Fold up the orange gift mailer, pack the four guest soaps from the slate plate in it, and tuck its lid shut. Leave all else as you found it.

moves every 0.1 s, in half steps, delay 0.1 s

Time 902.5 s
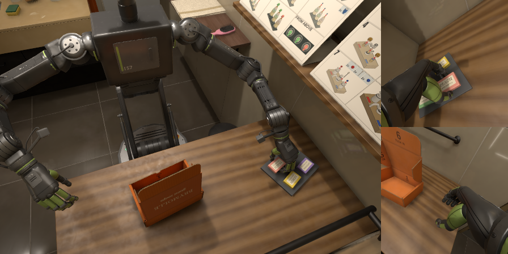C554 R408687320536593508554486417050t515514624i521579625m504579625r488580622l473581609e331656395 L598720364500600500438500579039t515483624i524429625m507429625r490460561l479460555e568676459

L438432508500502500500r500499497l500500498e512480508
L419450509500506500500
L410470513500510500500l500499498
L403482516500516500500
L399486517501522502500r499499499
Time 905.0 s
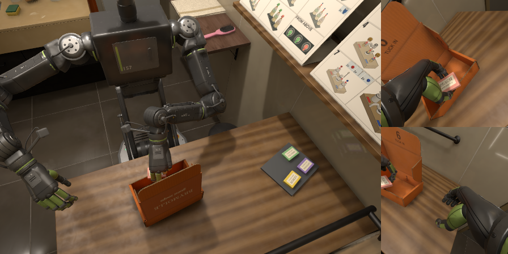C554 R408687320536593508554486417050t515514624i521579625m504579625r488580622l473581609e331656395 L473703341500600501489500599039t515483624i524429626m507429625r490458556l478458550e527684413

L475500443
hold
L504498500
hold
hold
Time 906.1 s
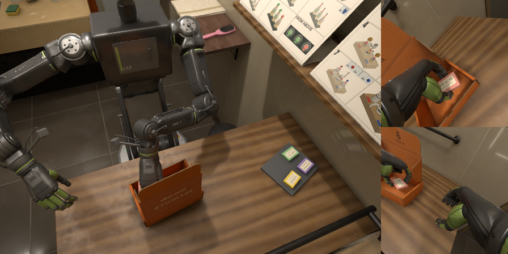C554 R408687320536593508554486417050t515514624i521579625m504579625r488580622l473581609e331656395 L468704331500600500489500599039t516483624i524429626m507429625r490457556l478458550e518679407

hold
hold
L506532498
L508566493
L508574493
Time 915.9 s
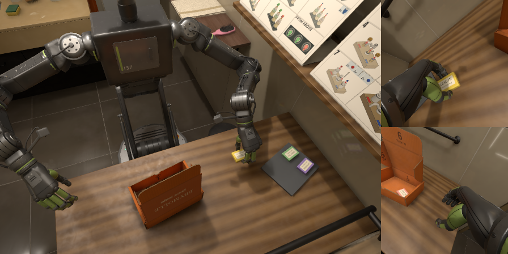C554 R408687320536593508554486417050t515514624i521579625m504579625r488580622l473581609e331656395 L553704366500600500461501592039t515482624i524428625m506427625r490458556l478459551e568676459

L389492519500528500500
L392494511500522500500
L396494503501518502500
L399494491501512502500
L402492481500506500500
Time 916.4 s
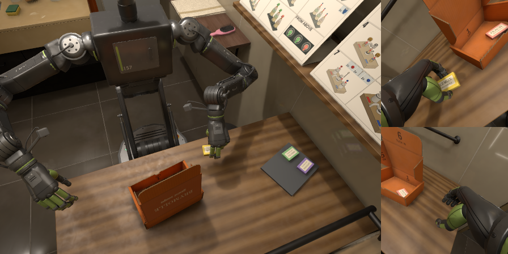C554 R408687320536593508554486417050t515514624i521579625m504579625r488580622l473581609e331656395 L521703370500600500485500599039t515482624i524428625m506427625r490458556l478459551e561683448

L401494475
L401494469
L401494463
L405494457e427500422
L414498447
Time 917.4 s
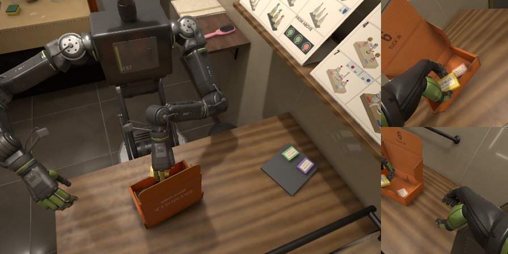C554 R408687320536593508554486417050t515514624i521579625m504579625r488580622l473581609e331656395 L475703343500600501486499599039t515482624i524428625m506427625r490458556l478459551e527683412

L477502443
L495498483
hold
hold
L503498503498500501500
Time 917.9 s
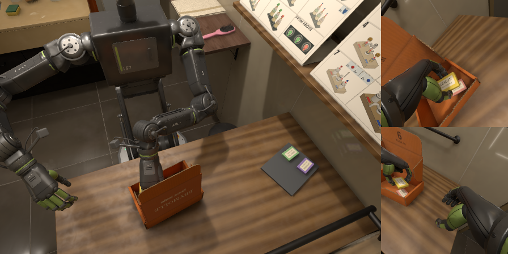C554 R408687320536593508554486417050t515514624i521579625m504579625r488580622l473581609e331656395 L469704330500600500486500599039t515482624i524428625m506427625r490458556l478459551e518679406

hold
L501504502
L504536498
L507568497e501522513
L506572498
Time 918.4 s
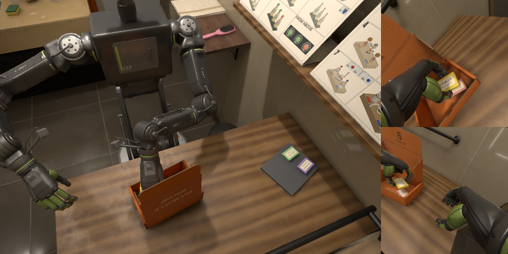C554 R408687320536593508554486417050t515514624i521579625m504579625r488580622l473581609e331656395 L469707330500600500486500599039t515482624i524428625m506427625r490458556l478459551e518681407

L504556498
L502540499
L503526501t501490498i499506499m500505499
L501512502t500497500i500502500m500502500
Lt500501500i500499500m500499500
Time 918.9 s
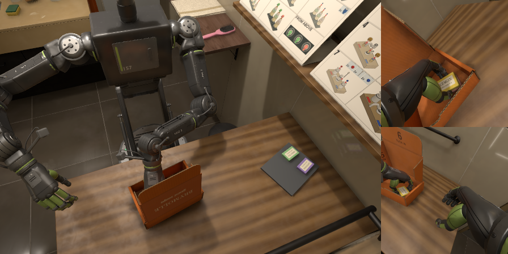C554 R408687320536593508554486417050t515514624i521579625m504579625r488580622l473581609e331656395 L470722329500600500487500599039t515482624i524428625m506427625r490458556l478459551e517686410

Lt500503500i500497500m500496500
Lt500504500i500495500m500494500
Lt501508500i500490500m500491500r500500503l500501502
L502498504t501505500i500492500r500501504l500502505
Lt500502500r500502507l500501504
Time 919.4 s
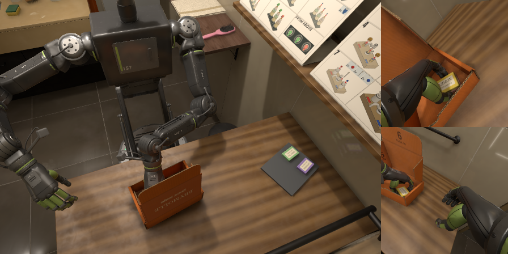C554 R408687320536593508554486417050t515514624i521579625m504579625r488580622l473581609e331656395 L470722328500600500487500599051t514488625i524422626m506421626r490458557l478459552e517686410

L502492504t500499500m500499500
L502468504r500501505l500500502
L500440506r500500502
L502420516r500500502
L508418531l501500502
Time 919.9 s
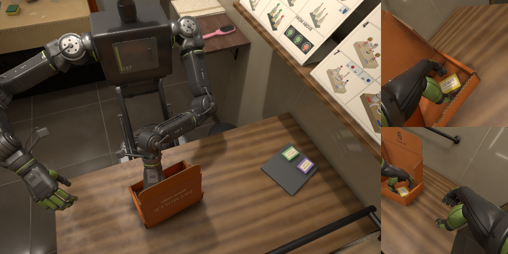C554 R408687320536593508554486417050t515514624i521579625m504579625r488580622l473581609e331656395 L470716329500600499486501599057t515489625i524417625m506417625r490460565l478460557e518684409

L521438552e536488505
L536470572
L550486586l500501501
L562492594
L571494590
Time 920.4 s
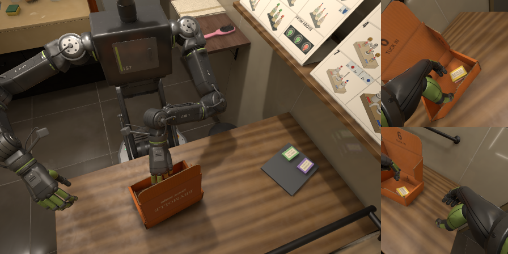C554 R408687320536593508554486417050t515514624i521579625m504579625r488580622l473581609e331656395 L477703344500600499487501599057t515489625i524417625m506417625r490460566l479461559e529684414

L579498582
L587500566
L595502552
L600504544e575486578
L602504539e572478581
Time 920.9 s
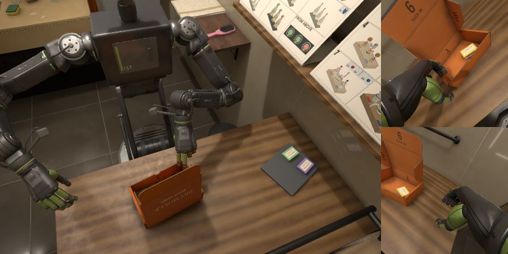C554 R408687320536593508554486417050t515514624i521579625m504579625r488580622l473581609e331656395 L501702364500600499486501599057t515489625i524417625m506417625r490460566l478461560e553686437

L603504536e564474584
L600504535501498502500e556470585
L602504532501496502500
L602504528500494500500
L602504528502492499500
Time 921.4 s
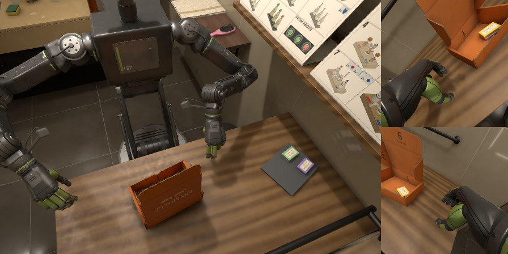C554 R408687320536593508554486417050t515514624i521579625m504579625r488580622l473581609e331656395 L526703373500600499485500599057t515489625i524417625m506417625r490460566l478461560e566680456

L601506526500492500500
L604506523500490500500
L605506520500488500500
L604506518500486500500
L604508516500484500500t500501500
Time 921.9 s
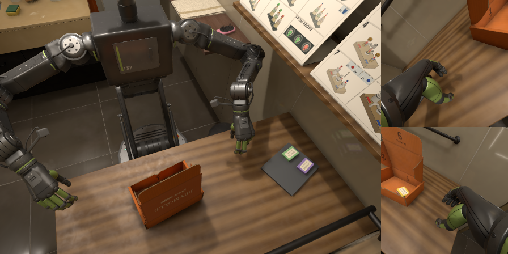C554 R408687320536593508554486417050t515514624i521579625m504579625r488580622l473581609e331656395 L554705379500600500477500597057t515489625i524417625m506417625r490460566l478461560e573668475

L604506512500482500500
L605508509499480498500
L607508508499480498500
L606508507500478500500i500499500m500499500
L607508504500476500500
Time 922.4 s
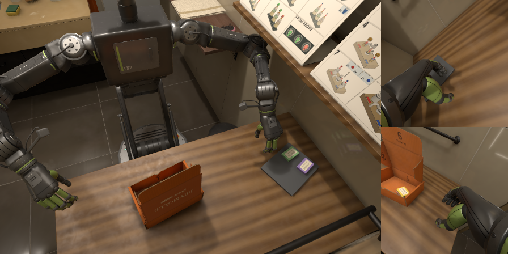C554 R408687320536593508554486417050t515514624i521579625m504579625r488580622l473581609e331656395 L583707382500600500461500592058t515490625i524417625m506417625r490460566l478461560e575662481

L608508500499476498500t500501500
L607508498499474498500
L600508496499476498500
L561504497501484497500
L519500499
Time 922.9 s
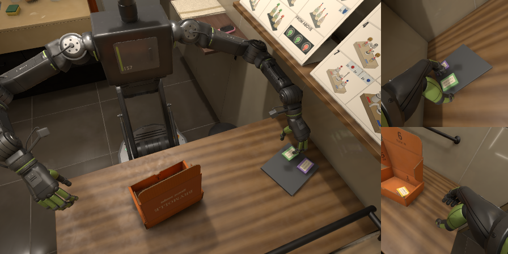C554 R408687320536593508554486417050t515514624i521579625m504579625r488580622l473581609e331656395 L612710382499600500441500581059t515490625i524416625m506416625r490460566l478461560e574665475

hold
hold
hold
hold
L502524495498504501500
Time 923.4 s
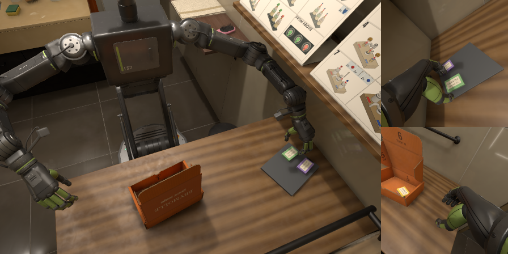C554 R408687320536593508554486417050t515514624i521579625m504579625r488580622l473581609e331656395 L615710382500600500439500579059t515491625i524416625m506416625r490460566l478461560e574666473

L506550489498506501500
L503554492500504500500
L501540497e495510493
L499528503
L499520503
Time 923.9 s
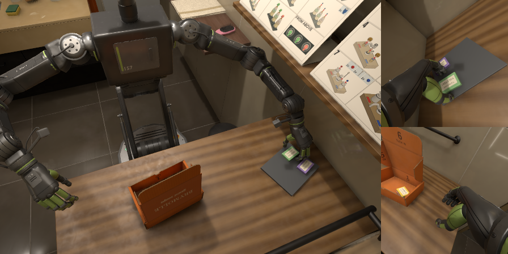C554 R408687320536593508554486417050t515514624i521579625m504579625r488580622l473581609e331656395 L616721380500600500441500581059t515491625i524416625m506416625r490460566l478461560e573670471

hold
L497508503m500499500
hold
Lt500494500i500506500m500505501
Lt500488500i500512500m500511501
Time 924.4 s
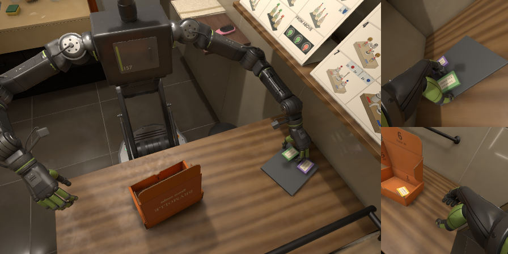C554 R408687320536593508554486417050t515514624i521579625m504579625r488580622l473581609e331656395 L616723380501600499441501581059t515491624i524416625m506416625r490460566l478461560e572670471

Li500512500m500512500
Lt500489500i500505500m500512500
Lt500501500m500506500
Lt500499500i499503500m500501500
Lt501494499i499505499m500502499r500500499l500499499
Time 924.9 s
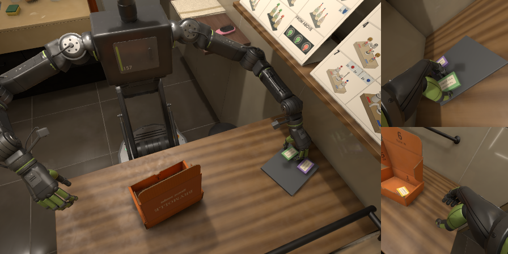C554 R408687320536593508554486417050t515514624i521579625m504579625r488580622l473581609e331656395 L616723380501600499441501581041t515483625i524426626m506427626r490460566l478461560e572670470

Lt501487498i499507499m500504499r500500497l501500497
Lt501486498l501499497
L499500503t501485498i499508499m500506499r500500497
L499492503r500500497l501500498
L499472503i499509498m500507498r500500497l500500498
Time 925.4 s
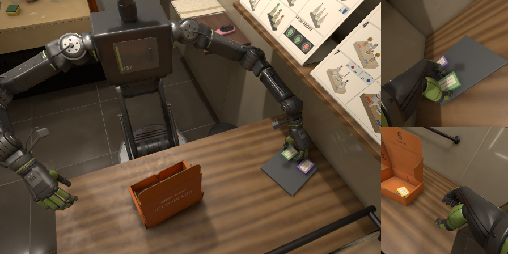C554 R408687320536593508554486417050t515514624i521579625m504579625r488580622l473581609e331656395 L616723380500600500441500581039t515482625i524428626m506427625r490460562l479460556e572670470

L494450502
L470436499r500500497l500500498
L443434497
L425450496500502500500i500507499r500499497l500499498
L419472496500506500500
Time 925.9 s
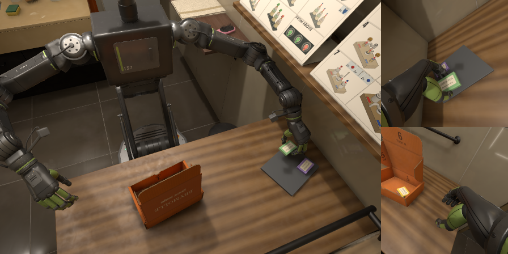C554 R408687320536593508554486417050t515514624i521579625m504579625r488580622l473581609e331656395 L608709379500600499441501581039t515482625i524428625m507428625r490460559l479460553e574666473

L412486495501510502500
L408486496501512502500r499499499l500499499
L404488498500514500500
L400488499500518500500
L398490498501520502500r500498499
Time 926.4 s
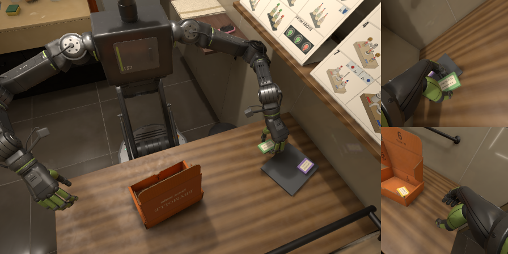C554 R408687320536593508554486417050t515514624i521579625m504579625r488580622l473581609e331656395 L583706378501600500450501587039t515482625i524428626m507428625r490459557l478458552e574665476

L397490496501522502500
L396492494500522500500
L395492495500522500500
L394492493500522500500
L393494492500522500500
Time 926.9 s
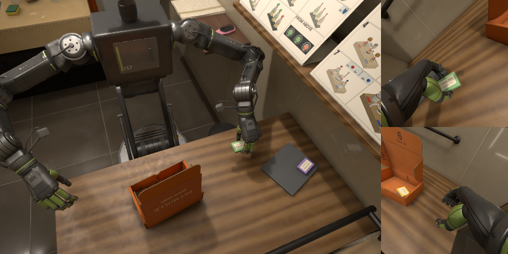C554 R408687320536593508554486417050t515514624i521579625m504579625r488580622l473581609e331656395 L555704376501600500469500595039t515482625i524428626m507428625r490457556l478458551e573670471

L394494489499520503500e482528449
L396494488501516502500
L399494485500514500500
L399494480500512500500
L402494477
